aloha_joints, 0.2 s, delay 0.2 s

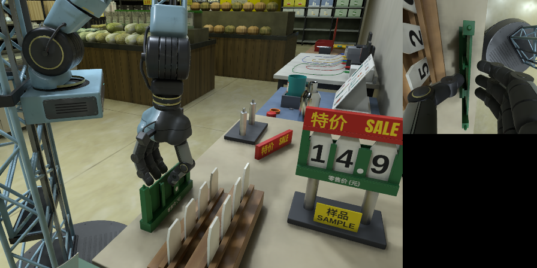R joints 11 38 -53 131 47 40 123, 311 -371 95, -6 7 -100, -74 67 9, 21, tips 0 -23 175, 30 22 178, 0 21 178, -30 22 178. Torso joints 506. Camera 228 -975 466, 25 88 -40, 96 -28 0
[0.195, 0.657, -0.918, 2.295, 0.825, 0.696, 2.139, 0.14, 0.000, -0.023, 0.175, 0.030, 0.022, 0.178, 0.000, 0.021, 0.178, -0.030, 0.022, 0.178, 0.506]

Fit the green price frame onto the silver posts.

[0.213, 0.668, -0.896, 2.298, 0.850, 0.678, 2.120, 0.14, 0.000, -0.024, 0.175, 0.030, 0.022, 0.177, 0.000, 0.021, 0.178, -0.030, 0.021, 0.178, 0.506]
